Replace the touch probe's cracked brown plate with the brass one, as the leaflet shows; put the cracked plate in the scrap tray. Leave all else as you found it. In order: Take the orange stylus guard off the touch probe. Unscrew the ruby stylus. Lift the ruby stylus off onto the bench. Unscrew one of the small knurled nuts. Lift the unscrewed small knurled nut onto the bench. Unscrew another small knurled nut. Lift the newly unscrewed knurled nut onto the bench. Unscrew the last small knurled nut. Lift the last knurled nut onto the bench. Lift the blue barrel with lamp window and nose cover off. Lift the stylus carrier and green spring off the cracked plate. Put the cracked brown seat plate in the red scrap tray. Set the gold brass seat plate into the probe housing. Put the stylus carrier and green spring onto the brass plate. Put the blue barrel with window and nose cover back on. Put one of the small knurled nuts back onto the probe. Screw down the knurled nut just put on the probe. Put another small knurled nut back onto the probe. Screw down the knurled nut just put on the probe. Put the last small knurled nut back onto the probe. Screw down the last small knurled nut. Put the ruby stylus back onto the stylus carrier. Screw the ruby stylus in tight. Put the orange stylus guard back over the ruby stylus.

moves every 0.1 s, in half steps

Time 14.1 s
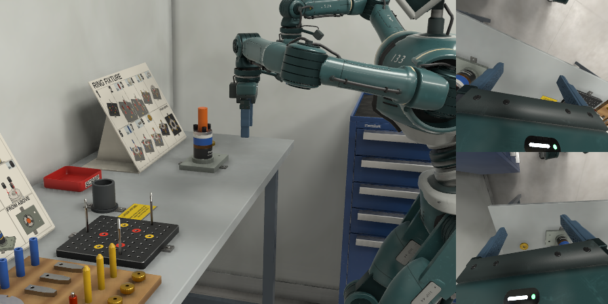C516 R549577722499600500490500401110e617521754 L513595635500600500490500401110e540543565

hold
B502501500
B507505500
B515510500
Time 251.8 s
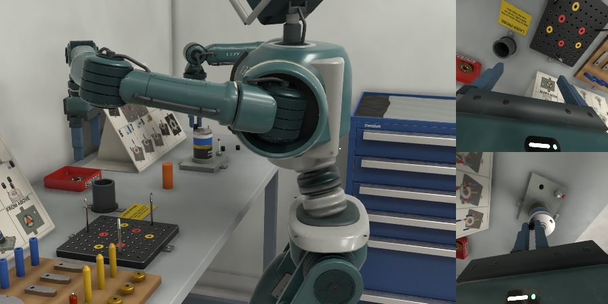C516 R477609701499600499598501518012e551555714 L421595586500600500490500400110e448543516

R499500501500612500500
R499500501501614501500
R499500501501614501500
R500500500500606500510e499506501
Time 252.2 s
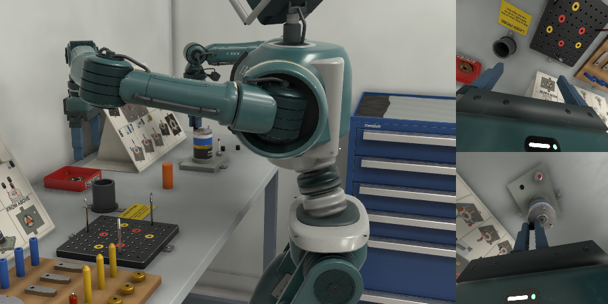C516 R477609701499600499580500440012e551554714 L421595586500600500490500400110e448543516

R500500500500568500500
R500500500500526500500
R500500500
R500500500500492500500
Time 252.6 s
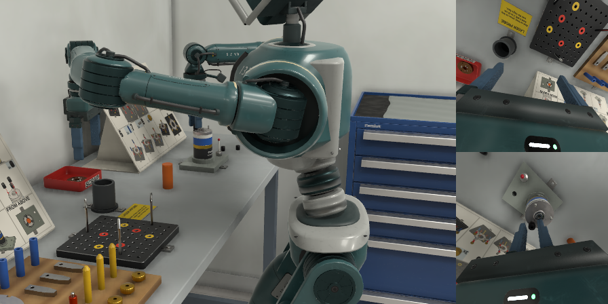C516 R477609701499600499558500419022e551555714 L421595586500600500490500400110e448543516

R500500500500454500500
R500500500500412500500
R500500500500392500500
R500500500500388500500
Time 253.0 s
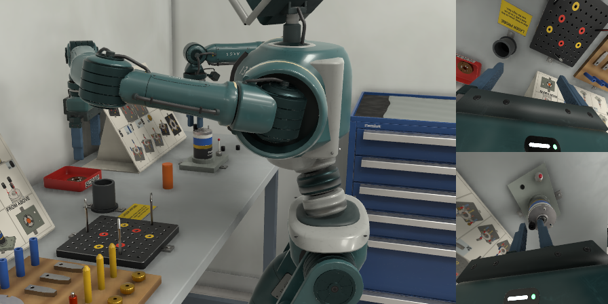C516 R477609701499600499591500459022e551555714 L421595586500600500490500400110e448543516

R500500500500388500500
R500500500500386500500
R500500500500388500500
R500500500500388500500e499504501
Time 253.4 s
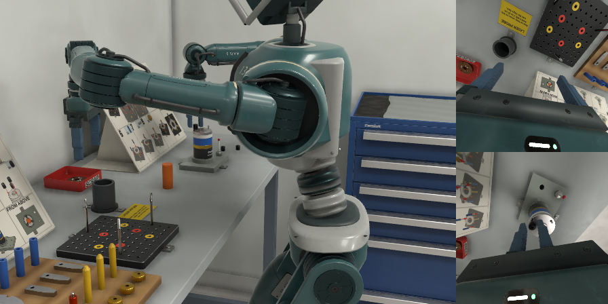C516 R477609701499600499592501539022e551554714 L421595586500600500490500400110e448543516

R500500500500386500500
R500500500500386500500
R500500500500388500500
R500500500500388500500
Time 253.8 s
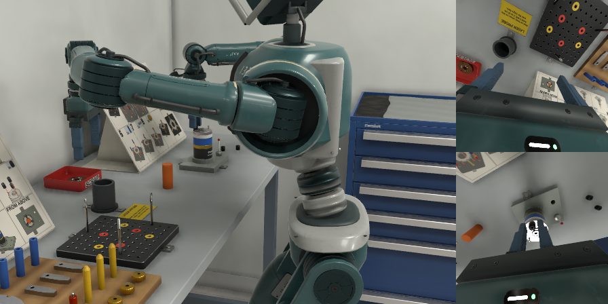C516 R477609701499600499533501594022e551555714 L421595586500600500490500400110e448543516

R500500500500388500500
R500500500500388500500e501504501
R500500500500388500500
R500500500500388500500
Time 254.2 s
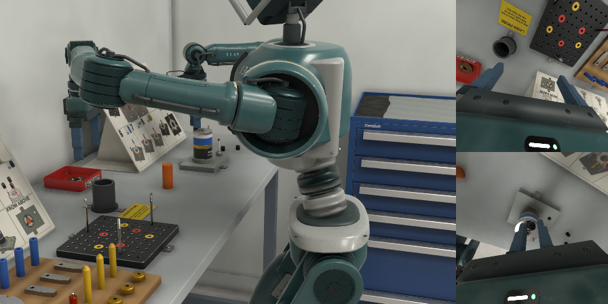C516 R477609701499600500454500589022e551555714 L421595586500600500490500400110e448543516

R500500500500386500500
R500500500499388499500
R500500500499388499500
R500500500500388500500e499506501
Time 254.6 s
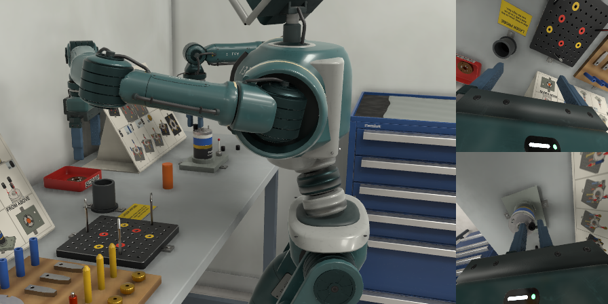C516 R477609701499600499404500526022e551554714 L421595586500600500490500400110e448543516

R500500500500388500500
R500500500500388500500
R500500500500386500500
R500500500500386500500
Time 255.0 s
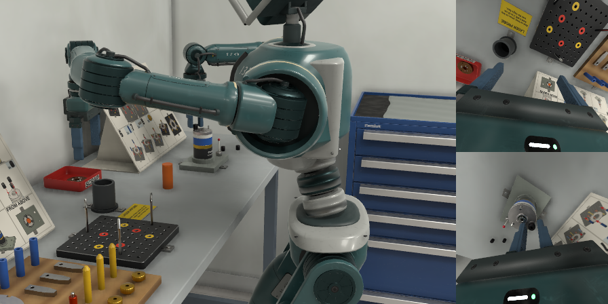C516 R477609701499600499415499447022e551555714 L421595586500600500490500400110e448543516

R500500500500388500500
R500500500500396500500
R500500500500434500500
R500500500500474500500
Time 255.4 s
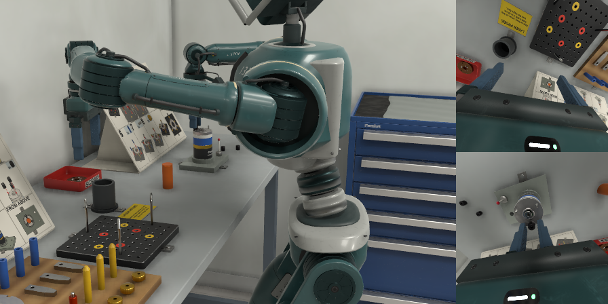C516 R477609701499600499468499405022e551555714 L421595586500600500490500400110e448543516

hold
hold
R500500500500502500478
hold
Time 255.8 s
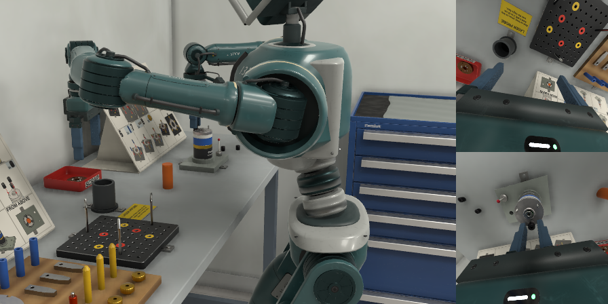C516 R477609701499600499470499405018e551555714 L421595586500600500490500400110e448543516

hold
hold
R500500500500506500500
R500500500500544500500
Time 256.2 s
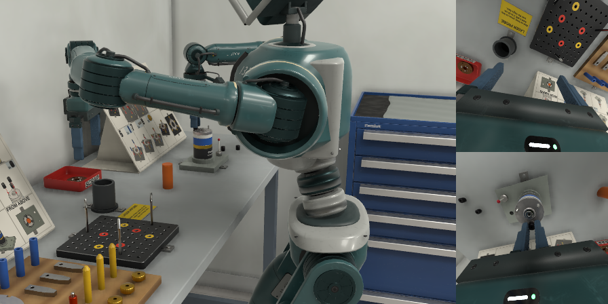C516 R477609701499600499468499405012e551554714 L421595586500600500490500400110e448543516

R500500500500588500500e499504501
R500500500500610500500
R500500500500612500500
R499500499500612500500
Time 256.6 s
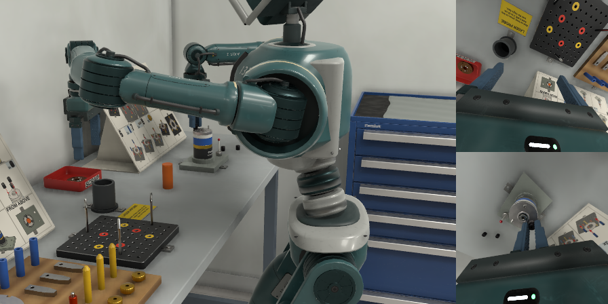C516 R477609701499600500414499449012e551555714 L421595586500600500490500400110e448543516

R499500499500614500500
R499500499500614500500
R499500499500614500500e500506503
R499500499500614500500
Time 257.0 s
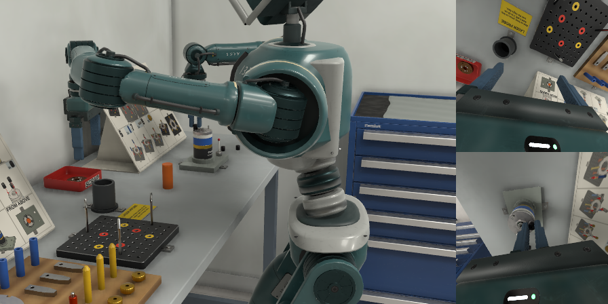C516 R477609701499600500404499529012e551555714 L421595586500600500490500400110e448543516

R499500499499614501500
R499500499499612501500
R499500499500614500500
R499500499500614500500
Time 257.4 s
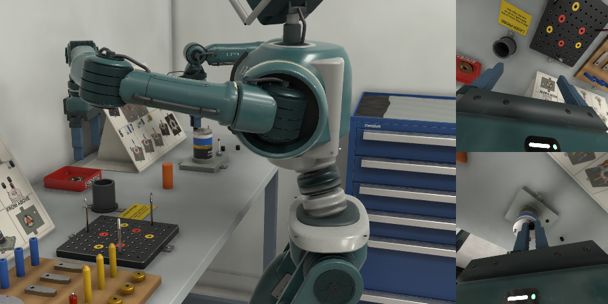C516 R477609701499600499457500590012e551555714 L421595586500600500490500400110e448543516

R499498499500614500500
R497498500500614500500
R497498500501614501500e499504501
R497498500501612501500
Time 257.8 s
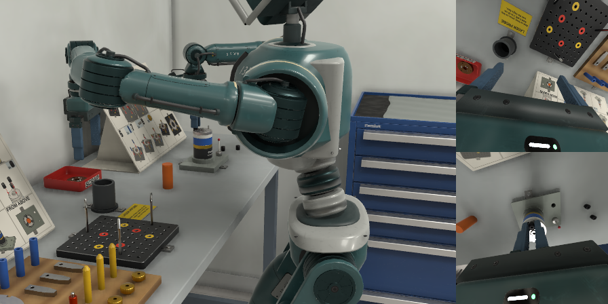C516 R477609701500600499538501593012e551555714 L421595586500600500490500400110e448543516

R497498500501614501500
R497498500501614501500
R497498500501614501500
R499498501501612501500
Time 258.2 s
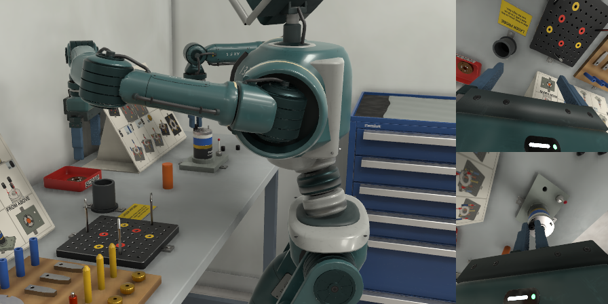C516 R477609701499600499594501534012e551554714 L421595586500600500490500400110e448543516

R499498501501612501500
R499498501500614500500e499504501
R499498501500614500500
R499498501500614500500
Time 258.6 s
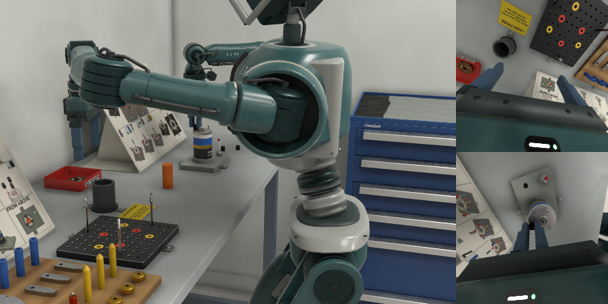C516 R477609701499600499589500454012e551555714 L421595586500600500490500400110e448543516

R500498500500606500510
R500498500501568501500
hold
R500500500500504500500
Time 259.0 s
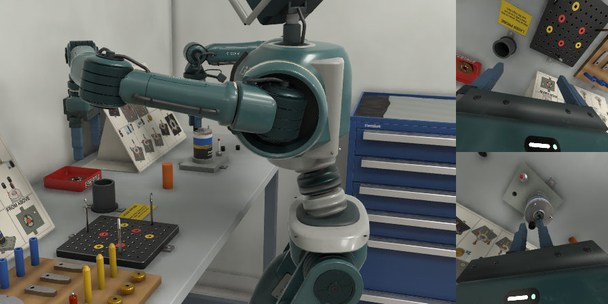C516 R477609701498600500556501417022e551554714 L421595586500600500490500400110e448543516

R500502500499492499500
R500502500499454499500
R500500500500412500500
R500500500500392500500e501504501
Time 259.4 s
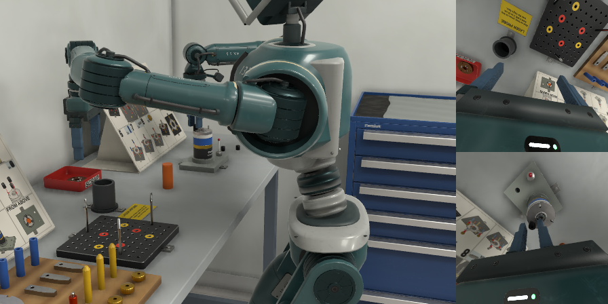C516 R477609701499600499579500439022e551554714 L421595586500600500490500400110e448543516

R500500500500388500500
R500500500500388500500
R500500500500388500500
R500500500500388500500
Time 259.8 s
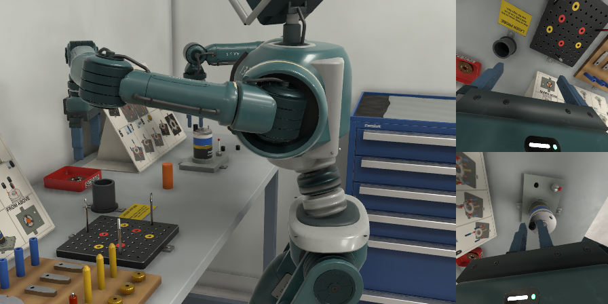C516 R477609701499600499599501516022e551554714 L421595586500600500490500400110e448543516

R500500500500388500500
R500500500500388500500e501504501
R500500500500386500500
R500500500500388500500
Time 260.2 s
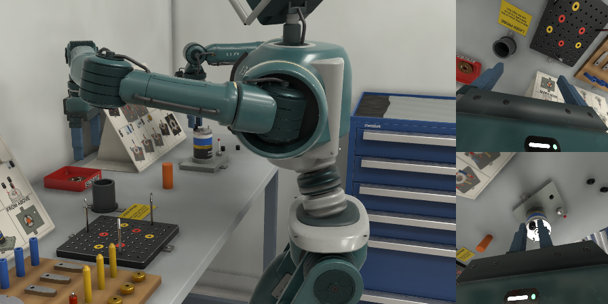C516 R477609701499600499555501583022e551555714 L421595586500600500490500400110e448543516

R500500500500388500500
R500500500500388500500
R500500500500388500500
R500500500500388500500e501504501
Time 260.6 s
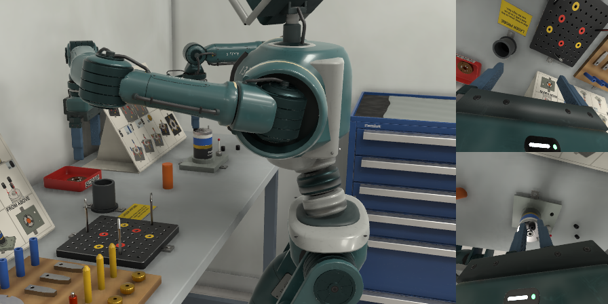C516 R477609701499600499477501597022e551554714 L421595586500600500490500400110e448543516

R500500500500388500500
R500500500500386500500
R500500500500388500500
R500500500500388500500
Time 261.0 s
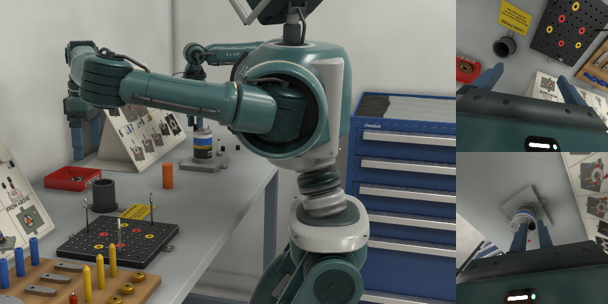C516 R477609701499600499413499549022e551555714 L421595586500600500490500400110e448543516

R500500500500386500500
R500500500500388500500e501504501
R501500501500388500500
R500498500500388500500
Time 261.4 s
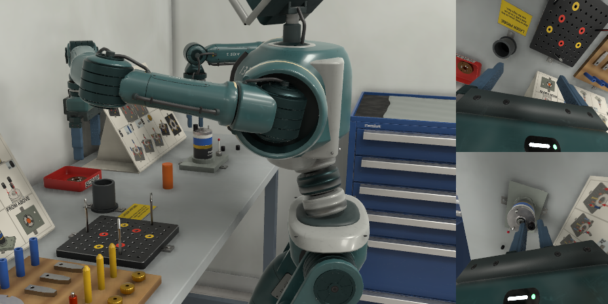C516 R477609701499600499405498469022e551555714 L421595586500600500490500400110e448543516

R500500500501388499500
R500500500501386499500
R500500500500394500500
R500500500500432500500
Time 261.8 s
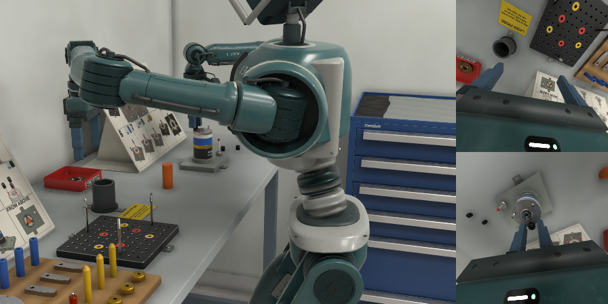C516 R477609701499600499456499410022e551554714 L421595586500600500490500400110e448543516

hold
hold
hold
R500500500500500500478
hold
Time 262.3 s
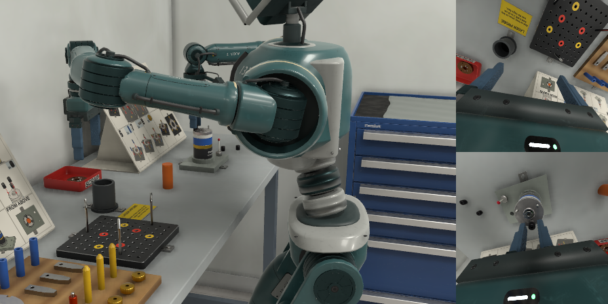C516 R477609701499600500467499406022e551554714 L421595586500600500490500400110e448543516

hold
hold
hold
hold
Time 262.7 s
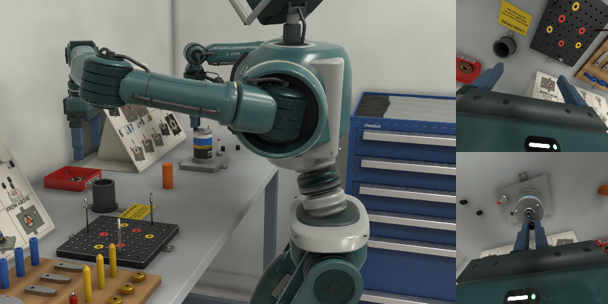C516 R477609701499600500467499406012e551554714 L421595586500600500490500400110e448543516

R500500500500526500500e499506501
R500500500500570500500
R500500500500600500500
R500500500500610500500
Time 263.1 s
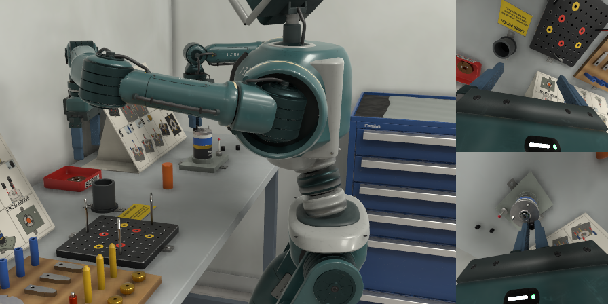C516 R477609701499600500424499435012e551555714 L421595586500600500490500400110e448543516

R500500500499614501500
R500500500499614501500
R499500499500614500500
R499500499500614500500e500506503
